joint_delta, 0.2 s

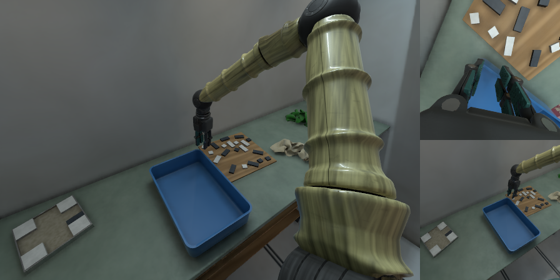R joints 139 39 11 100 -51 -49 91, 737 -436 150, 0 1 -100, -95 -33 -1, 36. Torso joints 664. Base. Camera 122 -50 707, 66 -46 -60, -57 -82 0

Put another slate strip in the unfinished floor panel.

R506535479470498484444500 T499
